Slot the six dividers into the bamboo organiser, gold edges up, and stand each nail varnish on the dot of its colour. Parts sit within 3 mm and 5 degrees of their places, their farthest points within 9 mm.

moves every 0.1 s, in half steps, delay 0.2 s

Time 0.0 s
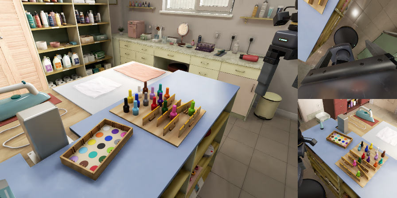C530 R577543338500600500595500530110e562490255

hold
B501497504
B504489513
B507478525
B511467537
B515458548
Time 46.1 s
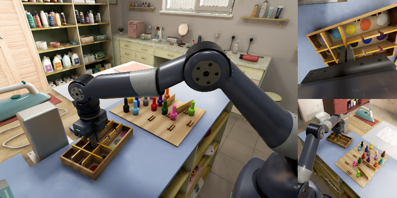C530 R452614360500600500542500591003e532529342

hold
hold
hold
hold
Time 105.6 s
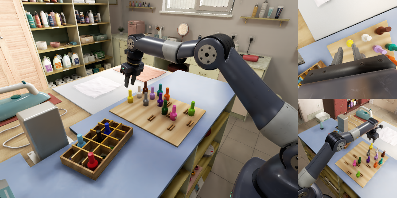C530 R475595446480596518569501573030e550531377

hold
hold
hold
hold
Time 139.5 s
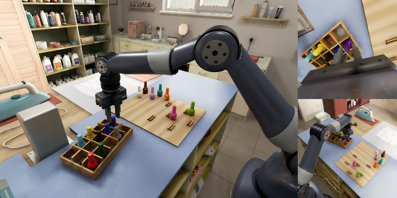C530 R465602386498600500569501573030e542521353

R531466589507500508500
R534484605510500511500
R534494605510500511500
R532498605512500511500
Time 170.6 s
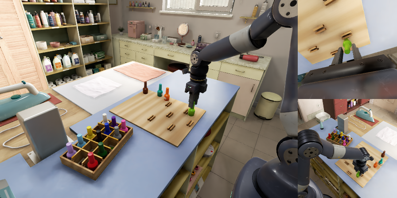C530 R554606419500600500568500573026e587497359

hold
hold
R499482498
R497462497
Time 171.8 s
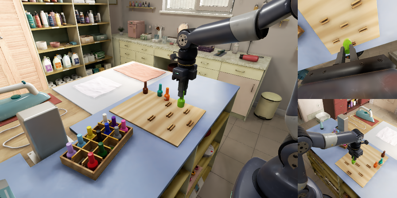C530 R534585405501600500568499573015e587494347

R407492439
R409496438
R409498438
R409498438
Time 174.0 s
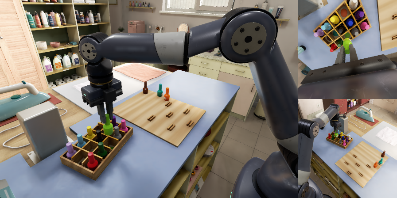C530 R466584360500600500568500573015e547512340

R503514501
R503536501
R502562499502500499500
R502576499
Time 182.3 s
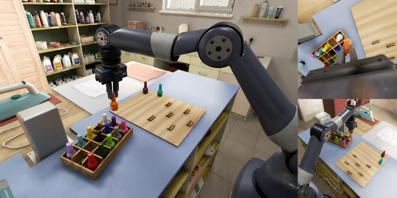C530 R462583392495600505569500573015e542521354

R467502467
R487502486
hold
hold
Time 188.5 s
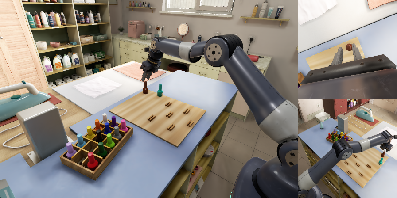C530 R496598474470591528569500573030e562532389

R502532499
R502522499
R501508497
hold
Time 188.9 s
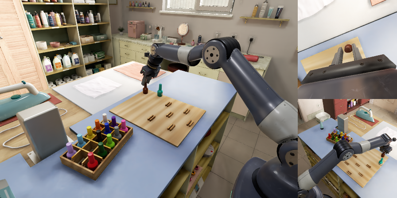C530 R496605474470591528569500573030e561534390

R502498499
R502498499500500500470
hold
hold
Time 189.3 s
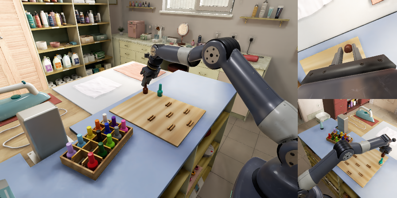C530 R496606474470591528569500573030e561534390

hold
hold
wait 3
R501482497
R500462494
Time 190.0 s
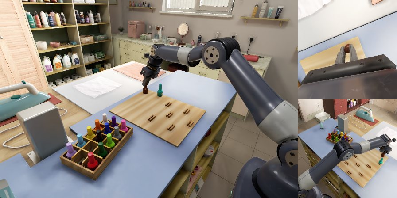C530 R496606474470591528569500573015e561534390

R493440475
R483430451
R475434428
R467448412
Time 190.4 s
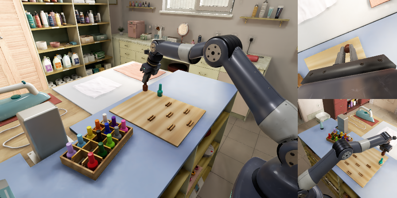C530 R495599472470591528569500573015e561531388

R465464404
R463474400
R463480400
R463482399
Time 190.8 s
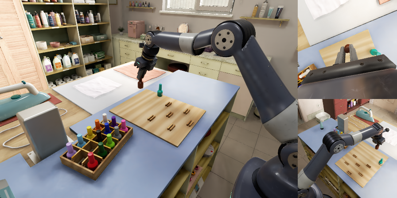C530 R488587454470591528569500573015e561519375

R463486400
R465490400
R465492398
R463494399
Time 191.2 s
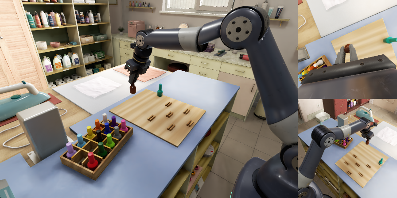C530 R479584432470591528569500573015e560511363

R463496399
R463498400
R463496399
R463498399
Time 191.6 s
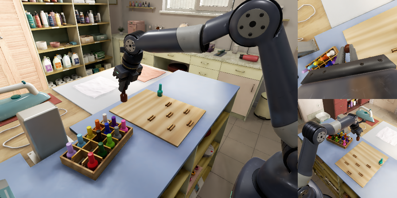C530 R471583410470591528569500573015e559507352

R463498399
R463498399
R463498400
R464498402
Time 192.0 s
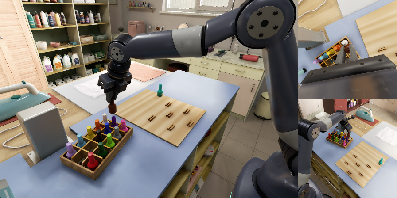C530 R462583388470591528569500573015e556506343

R463500400
R463500400
R466500402
R467500410
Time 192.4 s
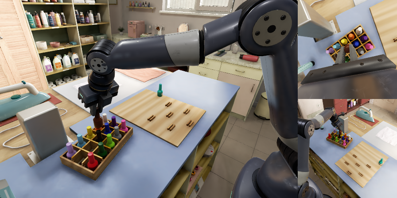C530 R453583366470591528569500573015e552507335

R475502435
R486502460
R496500482
hold
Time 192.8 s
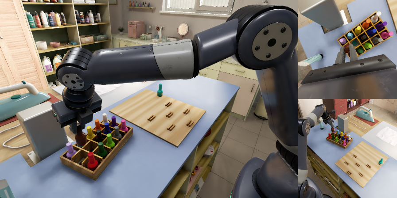C530 R446584346471591528569500573015e546511327

hold
hold
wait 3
R505498502
hold
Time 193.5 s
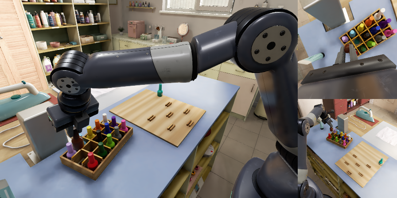C530 R445584344470591528569500573015e546511326

R503496501501500502500
hold
hold
R503514501
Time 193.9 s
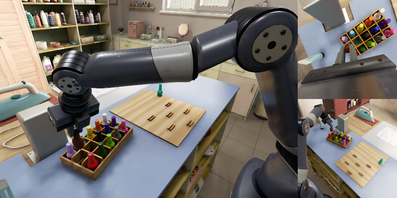C530 R445584344470591528569501573015e546511326

R502534499
R500560500502500499500
R500576500
R502572499
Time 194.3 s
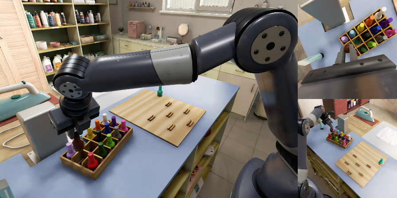C530 R445588344470591528569501573015e545512326

R502552499
R502534499
R503520501501500502515
R504508501
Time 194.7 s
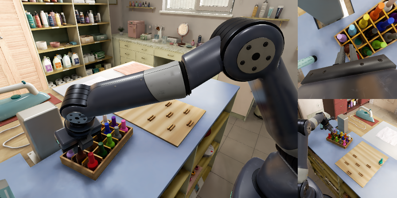C530 R444603344470591529568500573015e541516326

hold
hold
hold
hold
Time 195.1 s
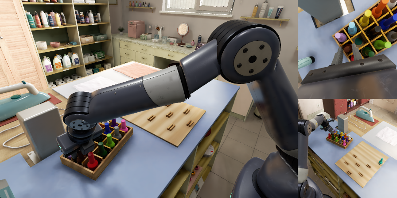C530 R445606344469591529568500573030e540517326

R503482501
R503464503
R508440512
R517428524
R533440548497500499500
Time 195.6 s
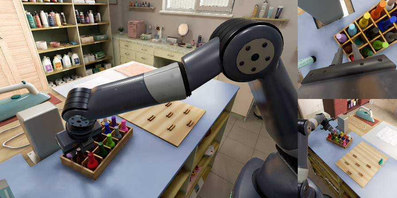C530 R445602344469591529568500573030e541515326

R546464573497500497500
R554484587496500495500
R556496589496500495500
R556500589496500495500
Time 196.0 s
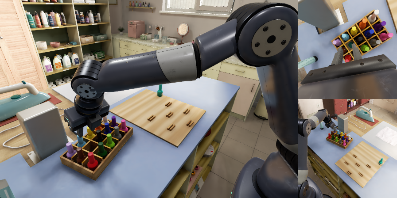C530 R451590355470591528568500573030e549509331

R557498590494500496500
R557498590494500496500
R559500590496500495500
R559500590496500495500
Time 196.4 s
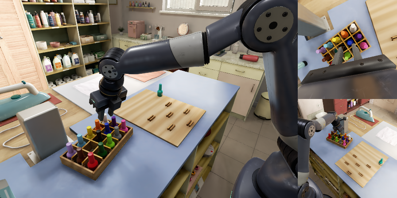C530 R462590374473593524568501573030e555505339

R556500589496500495500
R556500589496502495500
R556500589495502493500
R556500589495500493500
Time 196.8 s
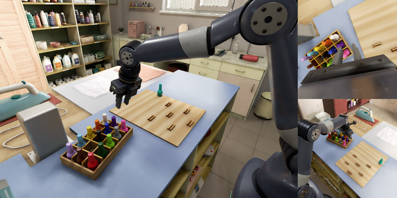C530 R475590394477595521568501573030e560504347

R556500589494500496500
R556500589494500496500
R556500589495500493500
R556502589495500493500
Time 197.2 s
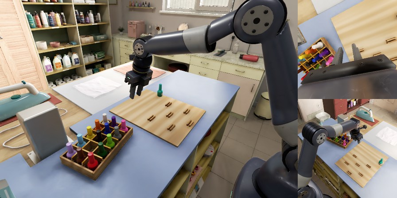C530 R487590414481597517569501573030e563506356

R556502589495500493500
R556502589495500493500
R556504589494500496500
R556508589496500495500
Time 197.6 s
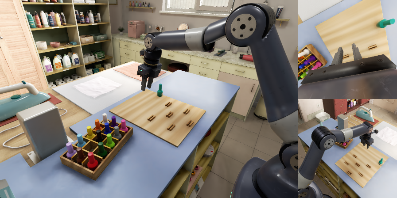C530 R499591434486598513568500573030e564511367

R556510589497500497500
R552512584
R548516579
R534520554
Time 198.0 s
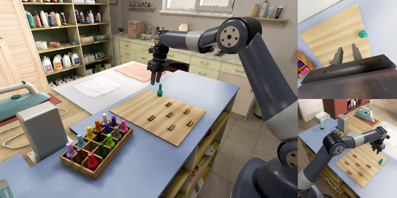C530 R511593453489599509568501573030e566519380

R521520531
R510510511
R503502501
hold
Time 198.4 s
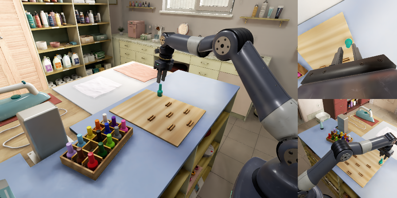C530 R518597466489599508568501573030e568527389

hold
hold
hold
R499498498
R499498496
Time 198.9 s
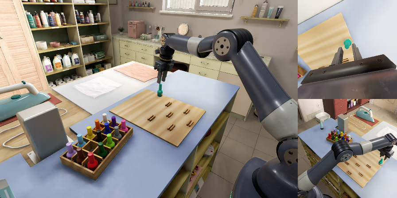C530 R519598467489599509568501573030e568527389

hold
hold
hold
R500506500501500497500
R500516500
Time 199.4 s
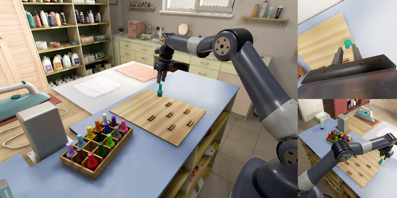C530 R518598466489599509568501573030e568527389

R499528498
R501534497
R501530497
R501518497
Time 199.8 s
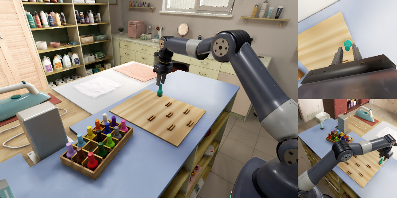C530 R518602466490599509568500573030e567528389

R502508499
hold
hold
R501498497500500500469
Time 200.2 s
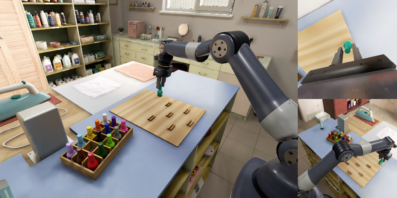C530 R518606466490599509568500573030e567529390

hold
hold
hold
hold
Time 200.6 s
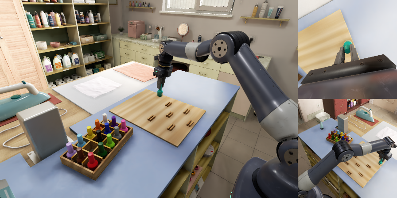C530 R518606466490599509568500573017e567529390

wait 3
R501480497
R500460494
R488438477
R474426456
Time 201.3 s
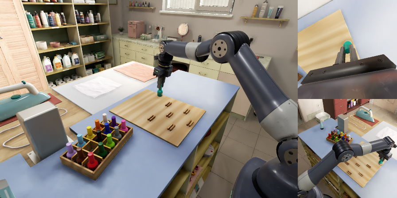C530 R518605466490599509568500573015e567529390

R462430433
R452448417
R448462410
R446470406
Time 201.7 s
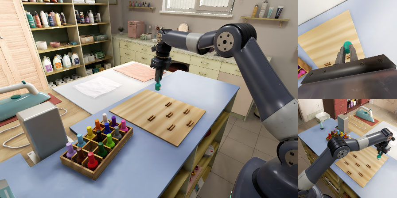C530 R512591457490599510568500573015e566521382

R446480406
R446484404
R445488403
R444490405
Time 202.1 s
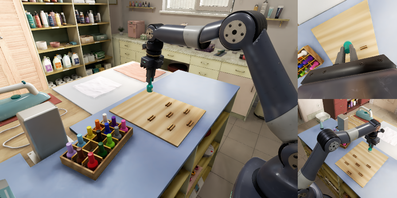C530 R500585437490599510568499573015e563513370

R444494405
R446494404
R446496406
R444498405
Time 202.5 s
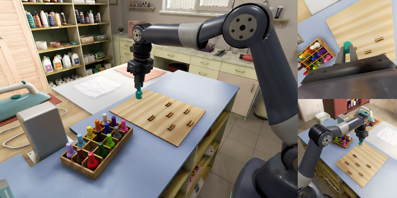C530 R487583416491599510568499573015e560509360

R444498405
R446498406
R446498406
R446498406
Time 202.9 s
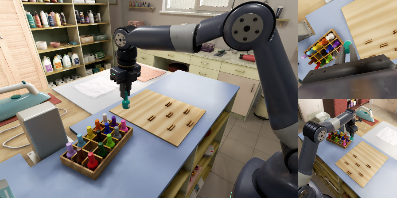C530 R475583395491599510568499573015e555509351

R444498405
R446498406
R446500406
R451502413
